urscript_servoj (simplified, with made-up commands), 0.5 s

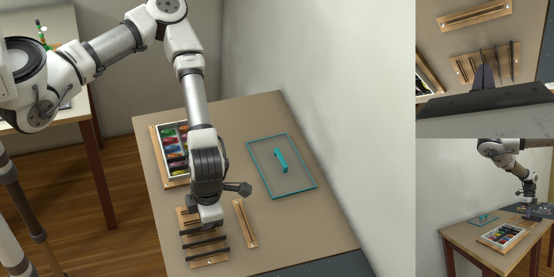R joints -26 96 110 128 98 71 85, 541 -211 42, 0 0 -100, -12 -99 0, 1. Torso joints 645. Base. Camera 303 -786 1071, 25 60 -76, 93 -38 0
servoj([-0.4532, 1.6681, 1.9210, 2.2312, 1.7157, 1.2337, 1.4784])
rq_move(253)
set_torso([0.645])
set_base([0.000, 0.000, 0.0000])

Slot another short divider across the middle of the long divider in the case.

servoj([-0.6765, 1.7443, 1.8843, 2.3088, 1.6353, 1.2281, 1.6525])
rq_move(255)
